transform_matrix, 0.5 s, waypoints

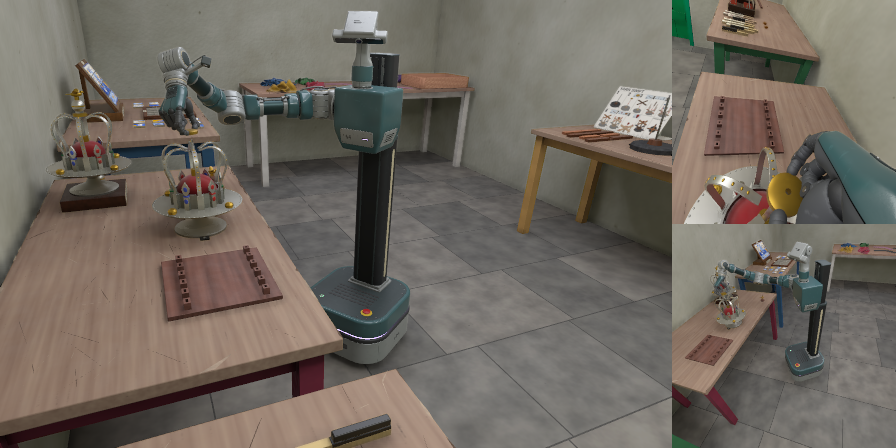R 654 -203 1019, -17 26 -95, 90 44 -4, 23, tips 17 21 107, 16 73 108, 6 45 63, -10 42 56, -22 42 51. Base. Camera 1491 823 1308, -77 -49 -40, -55 84 3
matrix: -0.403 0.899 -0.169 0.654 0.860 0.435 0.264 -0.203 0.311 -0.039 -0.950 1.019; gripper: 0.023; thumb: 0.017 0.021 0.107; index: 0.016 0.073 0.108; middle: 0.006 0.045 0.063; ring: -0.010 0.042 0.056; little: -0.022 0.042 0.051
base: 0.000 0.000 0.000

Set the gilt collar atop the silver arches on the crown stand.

matrix: -0.403 0.899 -0.170 0.653 0.864 0.435 0.253 -0.203 0.301 -0.045 -0.952 1.003; gripper: 0.008; thumb: 0.017 0.030 0.104; index: 0.018 0.064 0.105; ring: -0.011 0.043 0.055; little: -0.021 0.041 0.051
